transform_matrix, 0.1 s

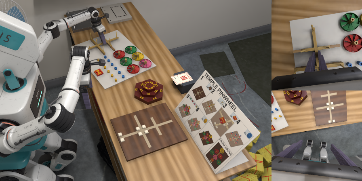R 371 31 236, 0 0 -100, 0 -100 0, 128. L 410 749 35, 18 11 -98, 50 -87 0, 13. Base. Camera 547 -823 1160, 4 69 -73, 100 -7 0
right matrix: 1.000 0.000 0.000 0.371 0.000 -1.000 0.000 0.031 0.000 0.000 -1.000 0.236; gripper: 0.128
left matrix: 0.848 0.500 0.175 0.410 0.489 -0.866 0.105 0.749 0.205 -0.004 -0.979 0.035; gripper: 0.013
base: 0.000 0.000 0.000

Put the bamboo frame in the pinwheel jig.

right matrix: 1.000 0.000 0.000 0.372 0.000 -1.000 0.000 0.031 0.000 0.000 -1.000 0.236
left matrix: 0.848 0.500 0.177 0.410 0.489 -0.866 0.104 0.749 0.206 -0.002 -0.979 0.043; gripper: 0.000
